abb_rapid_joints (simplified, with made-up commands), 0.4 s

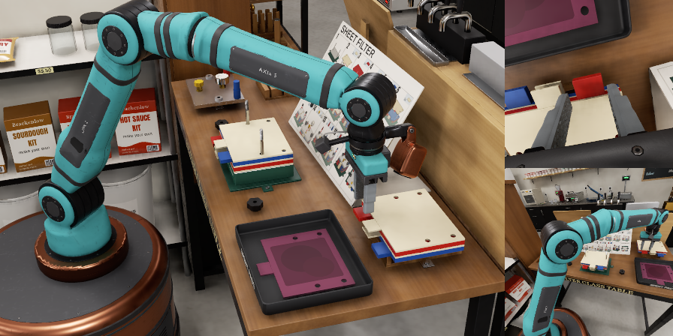R joints 54 25 74 0 80 -43, 563 -681 85, 0 0 -100, 18 98 0, 42. Camera -73 -1692 897, 31 79 -52, 92 -39 -4
MoveAbsJ [53.6,25.2,74.2,0.3,80.2,-43.5], v10, fine, tool0;
g_MoveTo 41.7;

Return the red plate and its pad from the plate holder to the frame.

MoveAbsJ [53.7,25.4,76.8,0.3,77.5,-43.5], v80, fine, tool0;
